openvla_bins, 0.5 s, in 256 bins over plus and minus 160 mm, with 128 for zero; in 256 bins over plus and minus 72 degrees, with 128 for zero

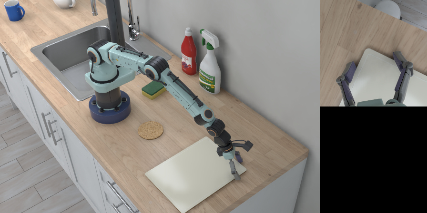R 273 215 1477, 46 73 50, -24 65 -72, 70. Camera 2073, -6 -75 -66

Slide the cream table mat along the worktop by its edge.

101 130 129 130 124 133 193
